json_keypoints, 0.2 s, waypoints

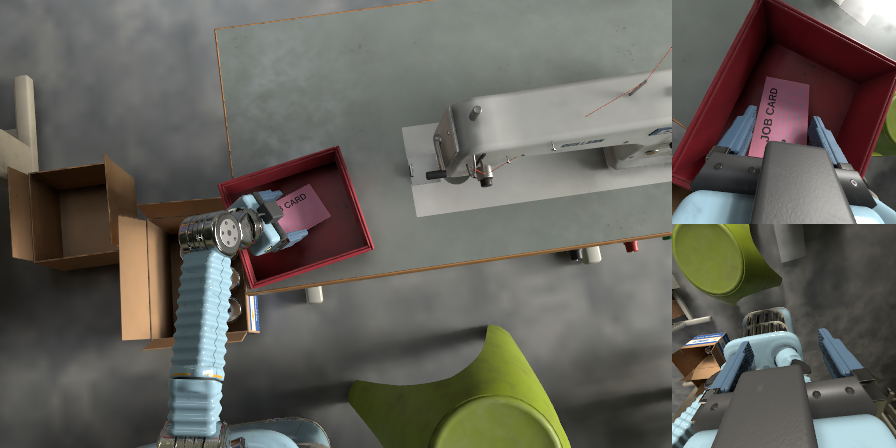R 425 -202 951, 0 0 -100, 0 -100 0, 94. L 246 658 807, 49 23 -84, 43 -90 0, 76. Camera 305 423 1962, 3 18 -98, 99 -14 0
{"right": {"points": [424.5, -201.8, 1070.6, 424.5, -145.0, 950.5, 424.5, -259.0, 950.7]}, "left": {"points": [188.1, 629.8, 907.9, 267.1, 614.3, 806.8, 225.8, 700.9, 806.8]}}

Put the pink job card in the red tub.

{"right": {"points": [424.4, -201.9, 1070.7, 424.5, -145.0, 950.7, 424.5, -259.0, 950.8]}, "left": {"points": [187.8, 629.9, 891.8, 266.4, 615.1, 790.6, 225.8, 700.3, 790.6]}}
